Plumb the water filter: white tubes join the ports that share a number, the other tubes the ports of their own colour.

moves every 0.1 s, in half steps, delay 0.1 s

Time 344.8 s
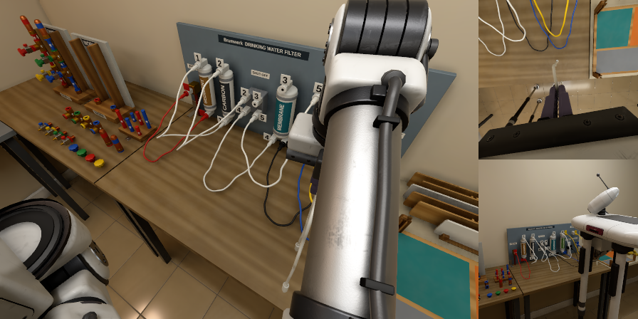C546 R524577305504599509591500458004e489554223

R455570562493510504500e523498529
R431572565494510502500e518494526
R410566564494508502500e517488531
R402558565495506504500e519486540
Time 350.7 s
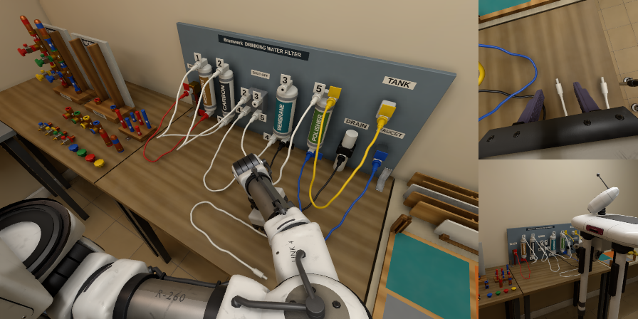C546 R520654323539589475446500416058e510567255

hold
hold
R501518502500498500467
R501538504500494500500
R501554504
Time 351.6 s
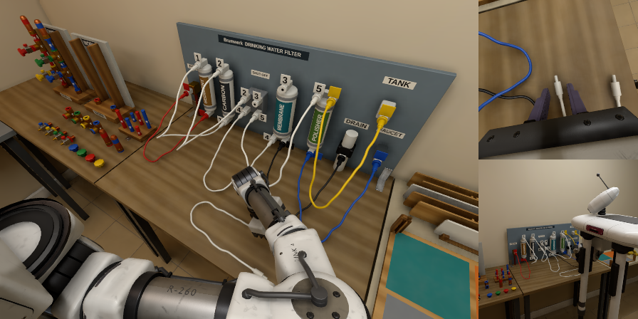C546 R520665323541588476448500414026e512574258

hold
hold
R500500500
hold
hold
R500500500500500500475
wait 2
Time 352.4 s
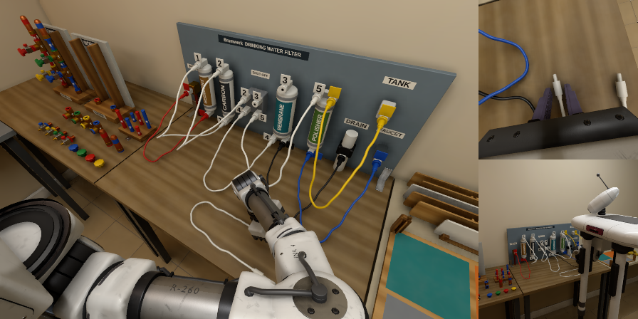C546 R520668323541588476448500414025e513576258

hold
hold
hold
R500484500498498501500
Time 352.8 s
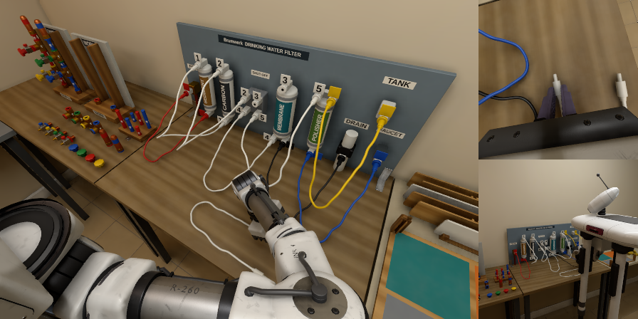C546 R520668323541588476448500414012e513576258

R501454502498494501500
R496424509500480500500
R489402522501462502500e477428477
R480394539501450502500e480446472
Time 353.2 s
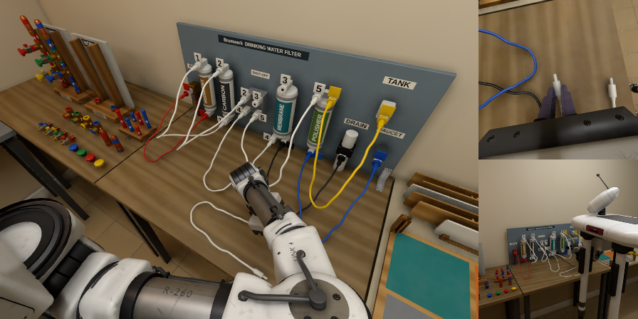C546 R519658325542588479457500410012e511571256

R474396555501444502500e485470477
R468404563501444504500
R465406568499444504500e497490497
R462406571500442506500e502504501
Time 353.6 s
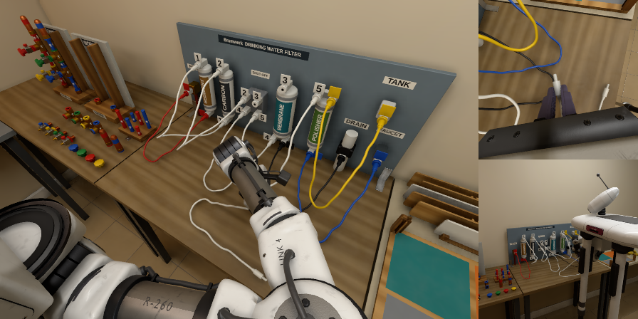C546 R513637335545589497493500400012e508562252

R462408571500442506500
R463410570499442504500
R462410573499442504500
R462416581499448504500e503480543
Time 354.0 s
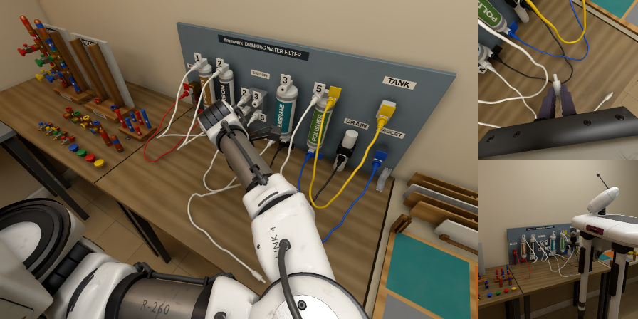C546 R506618349540590514533499406012e508561254

R466426595499456504500e506478567
R472452609501464502500e509484587
R480486624500470500500e512500604
R488514628500474500500e511514613
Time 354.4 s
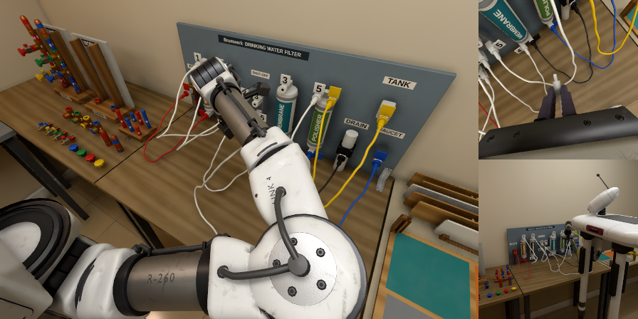C546 R499606369532591524560500420012e509557266

R493530631500474500500e506524612
R496536630502472499500e500528606
R496538628502472499500
R495538624502474499500
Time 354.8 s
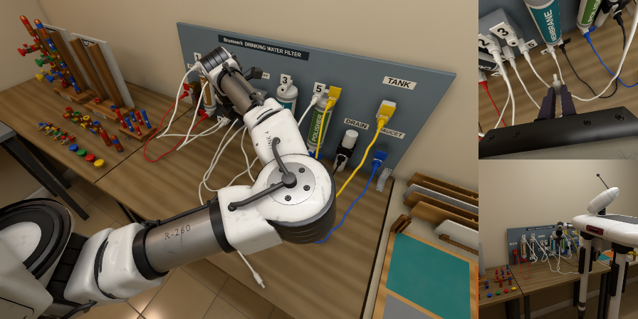C546 R497611395527592530574500432012e510560289

R492536621502476499500
R497532602502480499500e481528582
R507520577502488499500
R514510544501494498500
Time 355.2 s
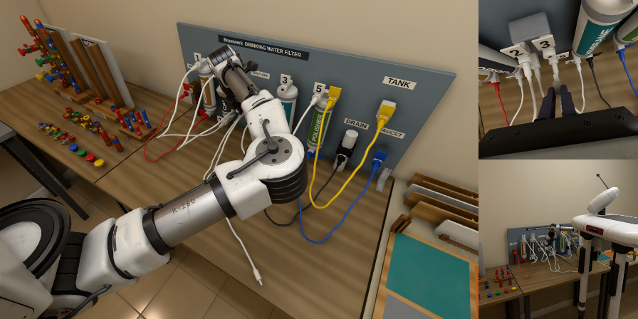C546 R496617417522592534583500445012e507568309

R509504518
R505502503500500500500
hold
hold
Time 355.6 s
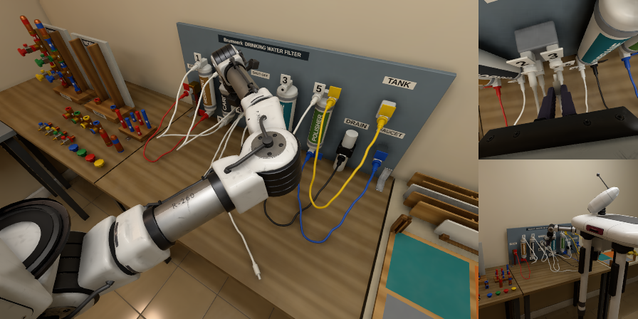C546 R497618421522591535584500446012e506569313

hold
R509502502
R515502502
R516502506
R513500509
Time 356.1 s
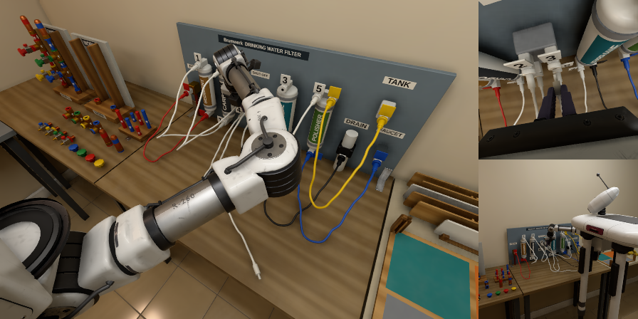C546 R499618422522591534584500446012e506570313

R508500512
R505500511
R507500510
R508500512
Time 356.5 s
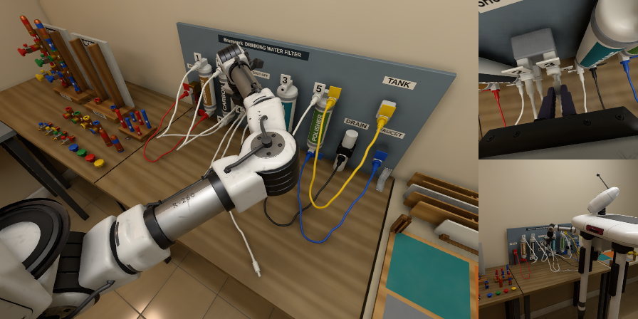C546 R500618423522592534584500446012e506570314

R508500514
hold
R510500514505498496500
hold
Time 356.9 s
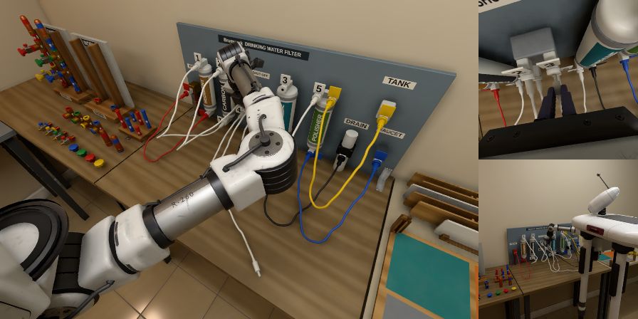C546 R500618423521592532584500446012e505570315

hold
R503500503
R496500495
R496498493e505492486
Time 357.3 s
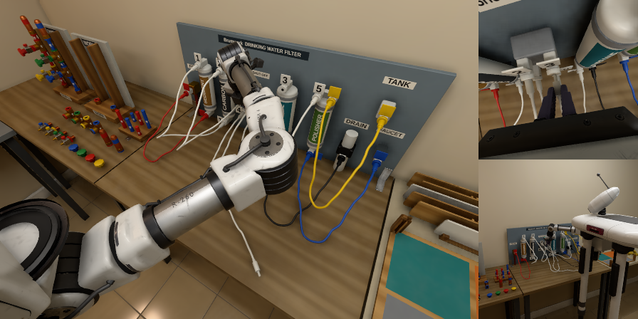C546 R500618423522592533584500446012e505570315

R496496495
R501494502
R505500509
R507500510
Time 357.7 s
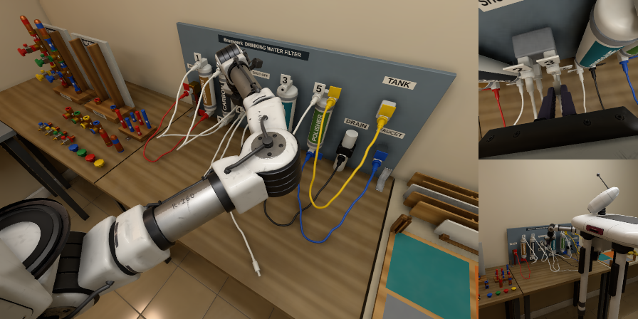C546 R500618422522591535584500446012e506569313

R507500509
R506500507
hold
hold
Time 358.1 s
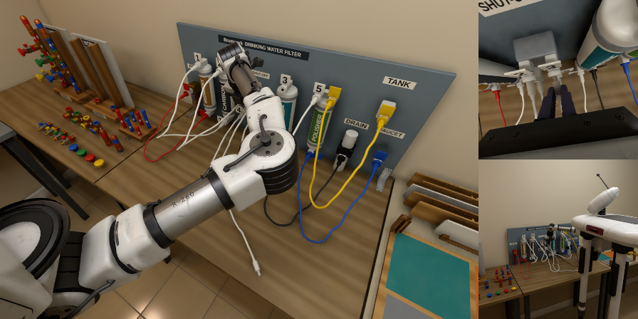C546 R501618424522591535584500446012e505570315

R502500501
hold
R506500507
R511500518
R518502526
R519502530
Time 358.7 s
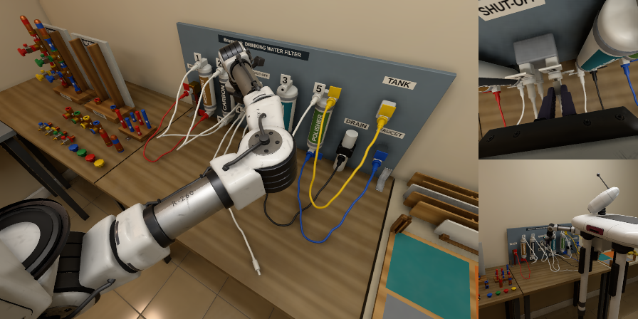C546 R501618425522592534584500446012e505570316

R521502530
R518502528
R517502522
R510502514e504494491
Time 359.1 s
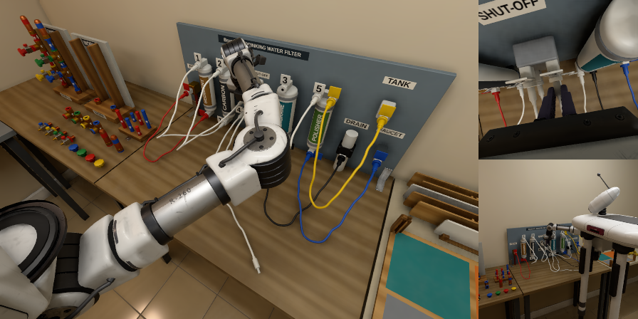C546 R502618426521593531584499446012e503571319

R504502505
R501502502
R500502500
R500502500
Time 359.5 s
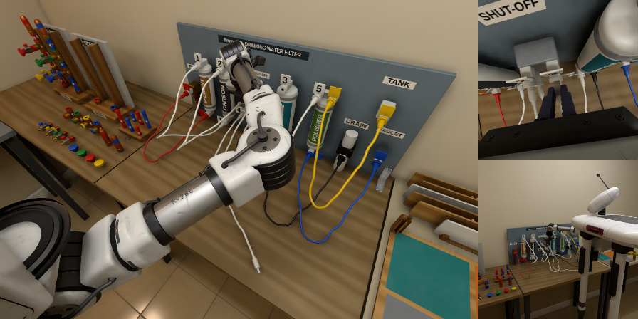C546 R502618426522591534584500446012e504570317

hold
hold
R500502500500500500513
hold
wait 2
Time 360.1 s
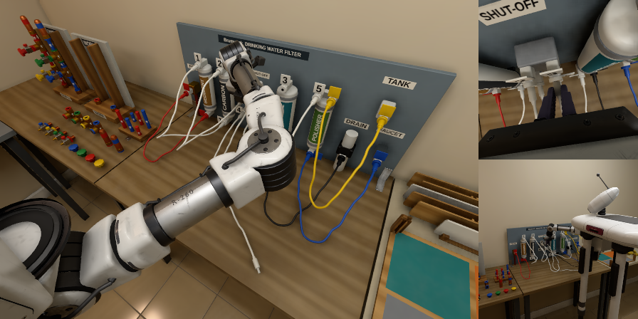C546 R502618426522591535584500446012e505570316

hold
hold
R495486491500504500500
R488466472500508500500
R480452443498520501500e506462463
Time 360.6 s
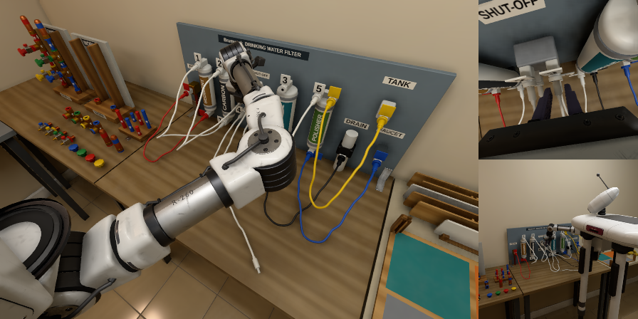C546 R502618426522591535584500446025e505570316

R476456413497536503500e507452450
R475472393495550505500e509454442
R478492382492558508500e509464442
R483508380491560513500e511478443
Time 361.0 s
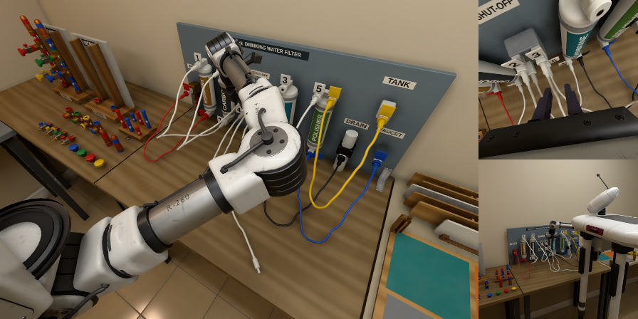C546 R497609410528592528570500429025e506562307

R486520381490560517500e513490440
R488528383489560522500e515500436
R490536382490558524500e518510429
R493540384494556522500e518516416
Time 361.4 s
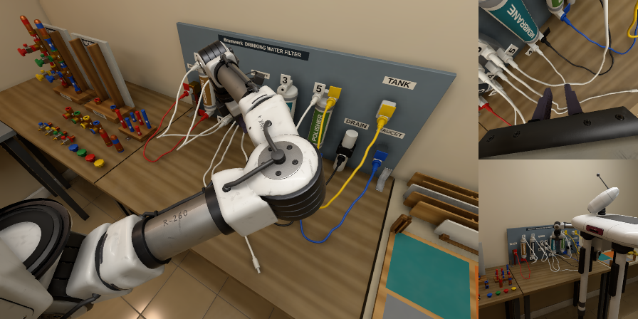C546 R494612387526596511536501407025e509559295

R495544385496556522500e516522408
R498548387497558519500e511524404
R500552388498558515500e505524399
R503554389500556508500e498520395
